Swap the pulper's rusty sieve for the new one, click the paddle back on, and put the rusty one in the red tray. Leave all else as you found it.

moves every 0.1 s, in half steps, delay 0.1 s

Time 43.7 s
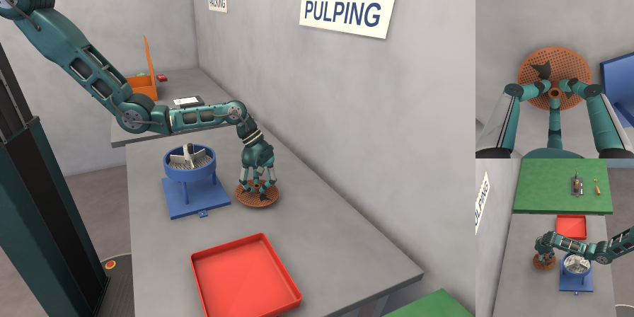C531 R512627418500600500413500549015t500484651i514508651m486508650e430568424

R490440443500514500500t500517491i478488486m521488486
R487452421500518500500t500519489i476486483m524486484
R485468407500520500500t500520489i475486482m525486483
R484480401500522502500
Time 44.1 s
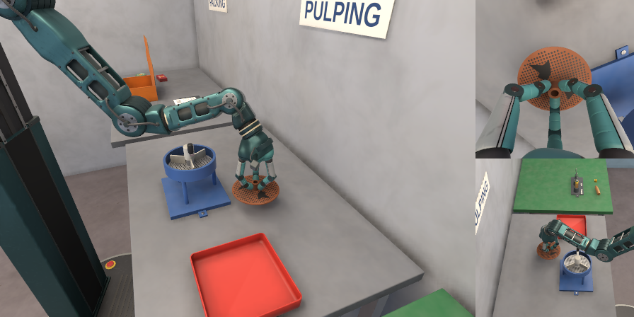C531 R510616405501600500419500558015t500484651i513508651m486508650e430568419

R483490399500524502500
R483496397498524500500
R483500397498522500500
R483500397500522500500
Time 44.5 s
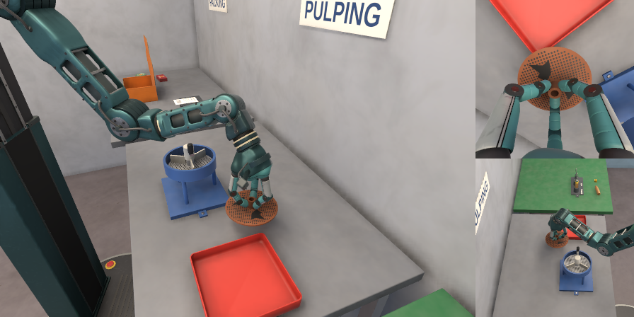C531 R506614383500600500430500571015t500484651i513508651m486508650e430568411

R483500397500522500500
R483500399498522500500
R484506401498522500500
R484514405500520500500
